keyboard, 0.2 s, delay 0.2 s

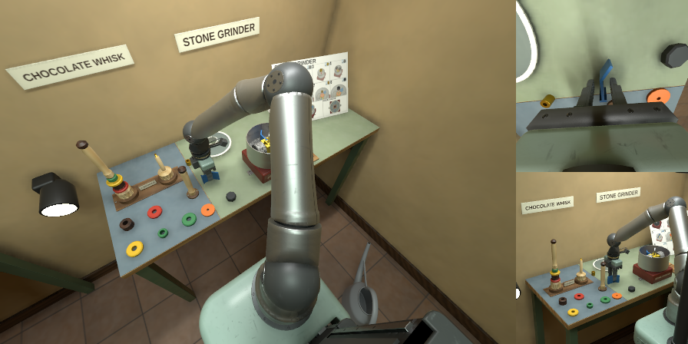R -203 663 519, 0 100 0, 53 0 -85, 29. Camera 700, 0 78 63, 100 0 0

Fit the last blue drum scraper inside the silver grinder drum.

> x29
